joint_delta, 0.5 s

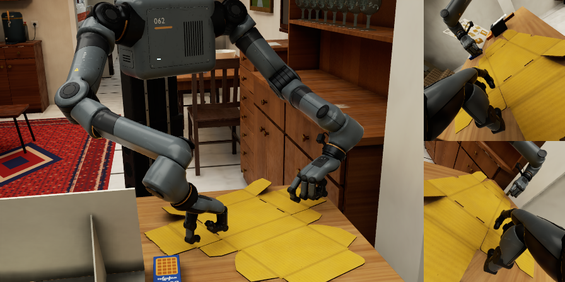R joints 35 40 -40 69 95 -68 -80, 565 -191 32, 0 8 -100, -1 100 8, 29, tips 17 15 108, 27 78 109, 6 44 75, -13 40 66. L joints 29 28 -29 73 77 -73 -73, 563 137 32, 0 -8 -100, 0 100 -8, 30, tips 17 -15 108, 27 -78 110, 6 -44 75, -13 -40 67. Torso joints 764. Base. Camera 1414 -721 589, -80 52 -30, 55 84 -3

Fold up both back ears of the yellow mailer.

R508456496422496512451499t500500500i500500500m500500499r500500499 L520465487417500524450500t500499500i500500499m500499500r500500501 B500500500
